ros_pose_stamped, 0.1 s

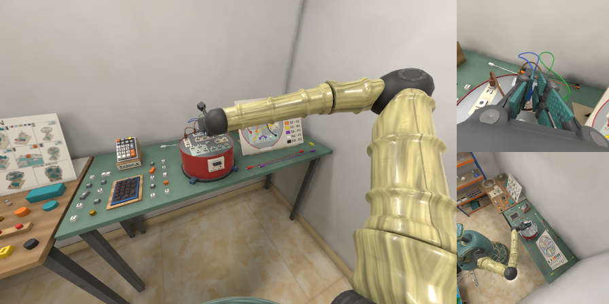R 796 -120 205, 91 8 -41, 9 -100 0, 10. Base. Head -18 34. Camera 135 -28 495, 79 -26 -56, -31 -95 0
pose: {position: {x: 0.7958, y: -0.1201, z: 0.2047}, orientation: {x: -0.840, y: -0.038, z: -0.541, w: 0.024}}
gripper: {position: 0.0103}
base: {forward: 0.0000, left: 0.0000, turn_left: 0.000}
head: {pan: -0.313, tilt: 0.593}

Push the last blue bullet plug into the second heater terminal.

pose: {position: {x: 0.7960, y: -0.1201, z: 0.2047}, orientation: {x: -0.840, y: -0.038, z: -0.541, w: 0.024}}
gripper: {position: 0.0079}
